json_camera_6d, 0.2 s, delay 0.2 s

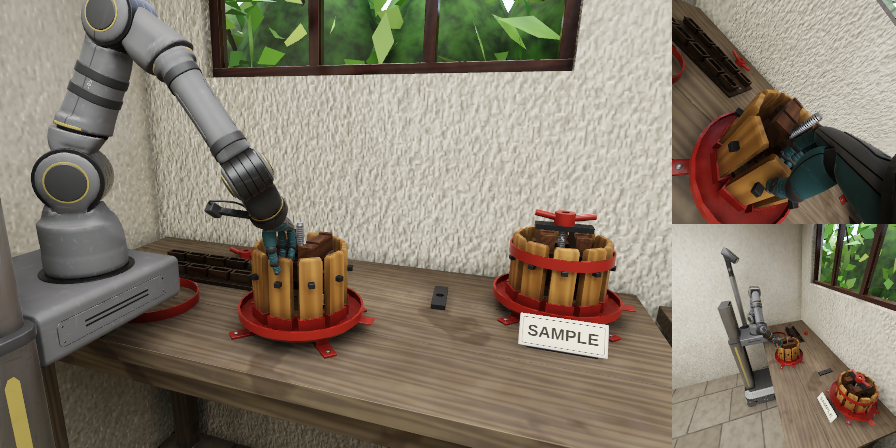R -102 75 830, 1 96 29, 38 -28 88, 15, tips 12 25 105, 18 53 106, 5 53 106. Base. Camera 444, 0 -97 -26
{"arm": {"position": [-0.102, 0.075, 0.830], "rotation": [-0.925, -0.101, 0.366, 0.379, -0.276, 0.883], "gripper": 0.015, "thumb": [0.012, 0.025, 0.105], "index": [0.018, 0.053, 0.106], "middle": [0.005, 0.053, 0.106]}, "base": [0.000, 0.000, 0.000]}

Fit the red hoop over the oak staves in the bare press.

{"arm": {"position": [-0.102, 0.043, 0.822], "rotation": [-0.927, -0.108, 0.360, 0.376, -0.280, 0.883], "gripper": 0.022, "thumb": [0.013, 0.022, 0.104], "index": [0.020, 0.056, 0.105], "middle": [0.005, 0.056, 0.105]}, "base": [0.000, 0.000, 0.000]}
